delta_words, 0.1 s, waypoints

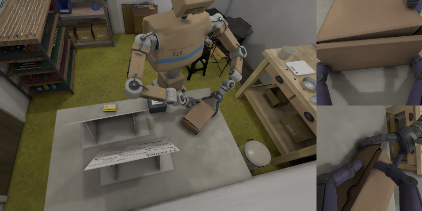R 308 896 573, 67 66 35, 72 -70 -5, 23, tips 0 -21 145, 0 18 146. L 404 957 565, -62 50 -60, -69 0 72, 126, tips 0 77 144, 0 -71 147. Base. Camera 973, 5 85 52, 100 -6 0

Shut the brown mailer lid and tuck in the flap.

R left 1 down 7 away 1 open 11t500499500i500509501 L away 1 tipaway 0 close 9t500478506i500539506 B500501500
